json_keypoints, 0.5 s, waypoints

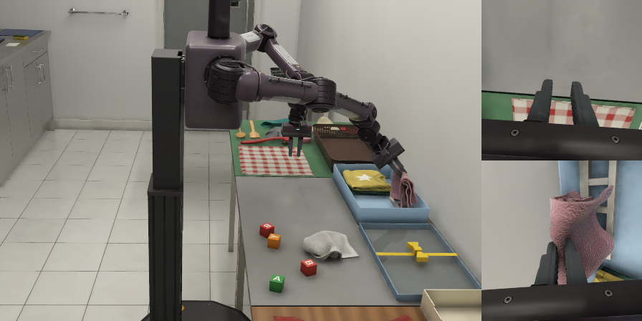R 728 45 952, 67 0 -74, -74 0 -67, 8. L 371 249 941, 0 0 -100, -100 0 0, 22. Base. Camera 14 -1778 1705, 7 93 -37, 100 -6 4
{"right": {"points": [647.9, 45.7, 1041.2, 738.7, 45.5, 961.4, 717.7, 45.4, 942.6]}, "left": {"points": [370.5, 249.1, 1061.4, 349.8, 249.3, 941.4, 391.3, 249.4, 941.4]}, "base": [0.0, 0.0, 0.000]}

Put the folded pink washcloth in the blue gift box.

{"right": {"points": [664.1, 45.9, 1009.5, 755.9, 46.1, 931.3, 737.3, 46.1, 913.6]}, "left": {"points": [370.3, 249.1, 1061.4, 349.5, 249.3, 941.4, 391.1, 249.4, 941.4]}, "base": [0.0, 0.1, 0.000]}
